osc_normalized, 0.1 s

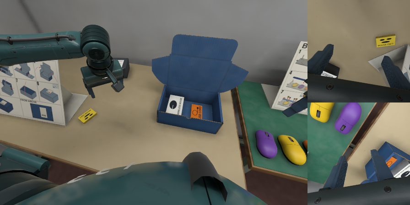R 459 -301 209, 9 14 -99, -73 69 3, 45. L 412 290 172, 19 25 -95, -70 71 4, 91. Base. Head 16 48. Camera 105 22 515, 64 18 -74, 28 -96 0

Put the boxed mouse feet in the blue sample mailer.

[0.084, 0.054, 0.029, 0.004, -0.004, 0.109, 0.18, -0.055, 0.108, -0.089, 0.007, -0.030, 0.117, -0.82, 0.000, 0.000, 0.000, 0.000, 0.000]
